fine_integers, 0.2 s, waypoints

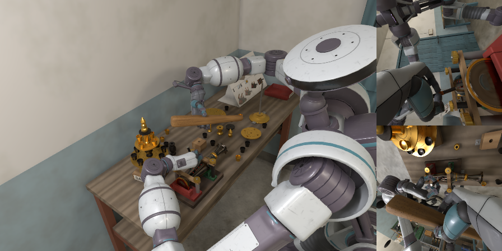R 541 -116 349, -65 76 8, -7 5 -100, 32, tips 17 33 152, 30 83 154, 6 87 155. L 584 -67 173, 24 -89 -38, 91 35 -24, 0, tips 24 -44 133, 28 -67 135, 9 -56 79. Base. Camera 113 775 983, 41 -72 -56, -89 -45 -7
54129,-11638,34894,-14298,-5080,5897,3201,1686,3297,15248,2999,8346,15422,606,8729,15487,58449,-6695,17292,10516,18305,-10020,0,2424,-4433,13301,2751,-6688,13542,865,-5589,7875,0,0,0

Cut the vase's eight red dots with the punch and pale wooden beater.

54474,-11673,34792,-14524,-4441,6646,1741,1748,5635,14556,2920,6762,14965,625,7635,15151,58560,-6760,17034,10528,18327,-10009,29,2626,-5715,12698,3154,-5090,12430,865,-5542,7900,11,-15,-2
